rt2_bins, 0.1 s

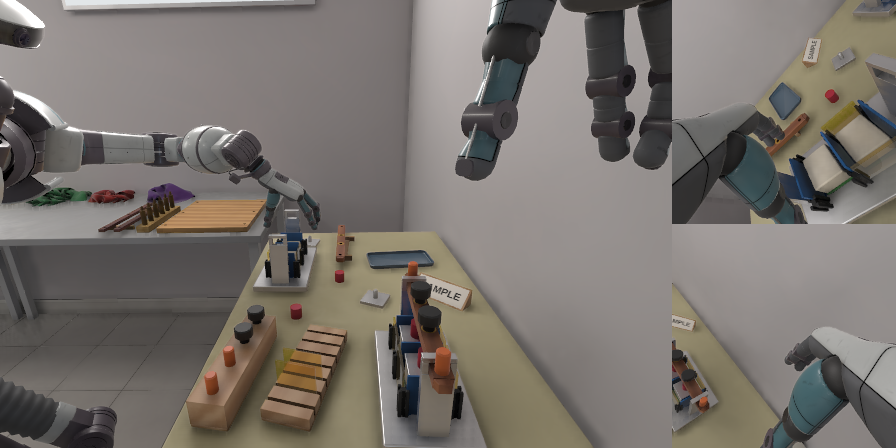R 679 -611 430, 0 0 -100, 100 0 0, 119, tips 21 -14 152, 30 130 154, 6 130 155. L 690 208 121, 10 23 -97, -91 42 0, 119, tips 21 13 152, 33 -130 154, 9 -130 155. Base. Camera 446 -784 461, 35 88 -32, 93 -37 -2

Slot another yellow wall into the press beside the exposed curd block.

0 128 128 128 128 128 128 0 128 128 128 128 128 128 128 128 128 128 128 134 128 128 128 22 128 126 128 128 131 128 128 131 128 128 128 128
